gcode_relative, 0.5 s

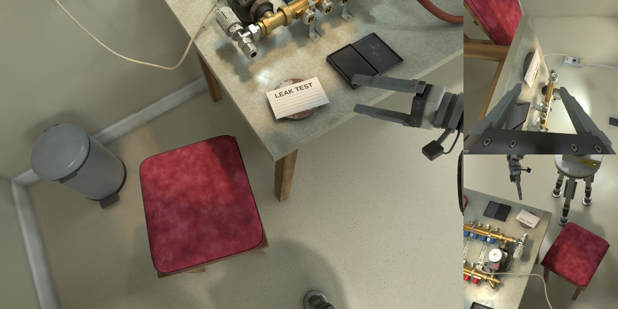R 546 -232 842, 83 48 -29, 25 15 96, 80. Camera 340 107 1383, 39 -9 -92, -48 -87 -12

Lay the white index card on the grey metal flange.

G91 G1 X-6.7 Y-3.9 Z7.4 A-1.7 B2.6 C-0.2 S80.0
